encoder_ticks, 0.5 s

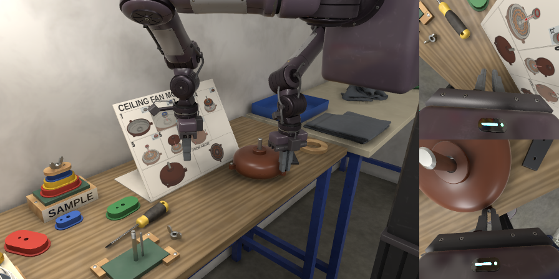R joints 68 22 -116 106 -61 -29 15, 288 -59 52, 0 0 -100, -41 -91 0, 8. L joints 91 41 -123 99 -58 -4 20, 453 208 132, 0 -1 -100, 81 -59 1, 13. Torso joints 923. Base. Camera -215 796 577, 64 -65 -41, -71 -70 1
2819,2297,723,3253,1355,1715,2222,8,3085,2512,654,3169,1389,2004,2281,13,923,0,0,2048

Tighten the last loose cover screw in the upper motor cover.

2871,2273,663,3261,1396,1749,1899,23,3085,2512,654,3169,1388,2005,2281,13,923,0,0,2048
